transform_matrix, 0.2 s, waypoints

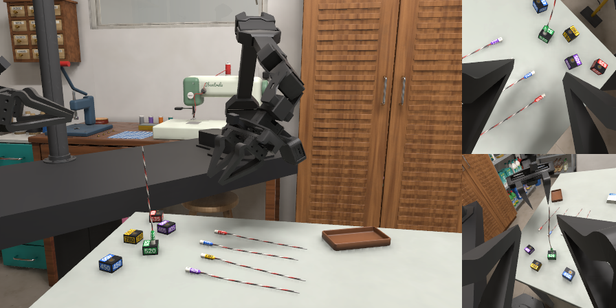R 381 -139 1034, 33 90 -27, 94 -34 0, 37. L 452 88 921, -15 -65 -75, -97 24 -1, 50. Camera 964 -298 1108, -76 61 -23, 63 78 0
right matrix: 0.095 0.939 0.330 0.381 0.254 -0.343 0.904 -0.139 0.962 -0.002 -0.272 1.034; gripper: 0.037
left matrix: -0.181 -0.971 -0.154 0.452 -0.723 0.238 -0.648 0.088 0.666 -0.006 -0.746 0.921; gripper: 0.050

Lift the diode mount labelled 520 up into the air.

right matrix: 0.096 0.940 0.329 0.381 0.256 -0.342 0.904 -0.139 0.962 -0.003 -0.273 1.034
left matrix: -0.272 -0.931 -0.242 0.446 -0.720 0.364 -0.591 0.055 0.638 0.014 -0.770 0.904
